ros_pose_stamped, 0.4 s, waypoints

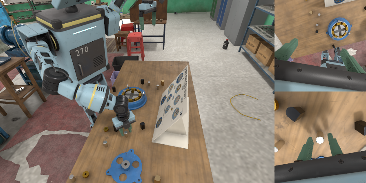R 547 -185 41, 0 0 -100, 38 92 0, 38. L 382 265 481, 0 0 -100, 0 -100 0, 110. Base. Camera 971 -531 745, -53 58 -62, 77 63 -6
right_pose: {position: {x: 0.5471, y: -0.1851, z: 0.0414}, orientation: {x: -0.196, y: -0.981, z: -0.001, w: 0.001}}
right_gripper: {position: 0.0378}
left_pose: {position: {x: 0.3822, y: 0.2654, z: 0.4807}, orientation: {x: 1.000, y: 0.000, z: 0.001, w: 0.001}}
left_gripper: {position: 0.1100}
base: {forward: 0.0000, left: 0.0000, turn_left: 0.000}

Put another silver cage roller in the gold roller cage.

right_pose: {position: {x: 0.5470, y: -0.1856, z: 0.0417}, orientation: {x: -0.196, y: -0.981, z: -0.001, w: 0.001}}
right_gripper: {position: 0.0000}
base: {forward: 0.0000, left: -0.0002, turn_left: 0.000}
